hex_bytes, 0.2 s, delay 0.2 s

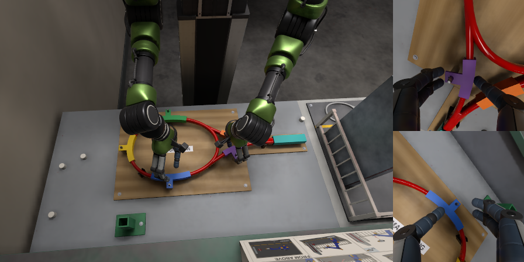R -69 697 220, 10 85 -52, -51 -40 -76, 48, tips 0 -33 145, 12 31 146, -12 32 147. L 159 775 317, 9 98 -15, -43 18 89, 52, tips 0 35 145, 12 -33 147, -12 -33 147. Base. Camera 825, 2 89 46, 100 -2 0

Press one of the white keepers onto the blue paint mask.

55785D8347C975A5D29F68008008008008008008008008007FD7D46E58008008007E8800800800800800800800800800800800800
